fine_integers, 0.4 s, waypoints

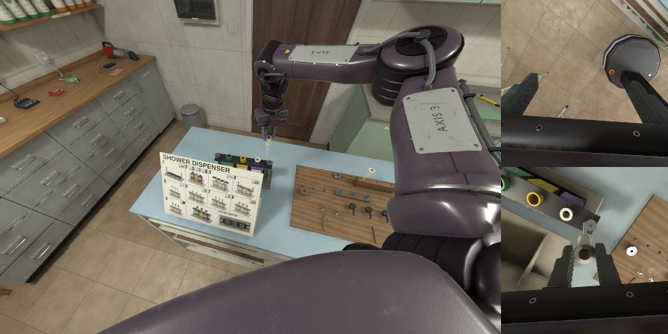R 592 -245 300, 0 -1 -100, 3 -100 0, 25. L 326 484 457, 0 0 -100, 0 -100 0, 110. Base. Head -17 52. Camera 128 -21 752, 59 -19 -79, -30 -95 0
59246,-24461,29990,31361,502,-64,2544,32601,48394,45736,31411,-3,-35,11000,0,0,0,-3040,9059

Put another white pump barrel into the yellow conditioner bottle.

63721,-14213,28766,31421,360,-44,46,32582,48440,45715,31409,-7,-23,11000,6,7,3,-3013,9058
